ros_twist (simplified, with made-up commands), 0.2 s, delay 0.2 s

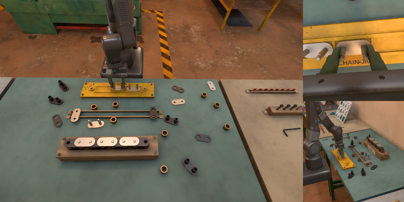R 306 4 45, 10 0 -99, 2 -100 0, 50. Base. Camera 837 140 626, -60 5 -80, 2 100 5

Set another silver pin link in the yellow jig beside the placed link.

twist: {linear: {x: 0.014, y: 0.002, z: -0.013}, angular: {x: -0.02, y: 0.43, z: 0.00}}
gripper: {position: 0.040}
cmd_vel: {linear: {x: 0.000, y: 0.000}, angular: {z: 0.00}}
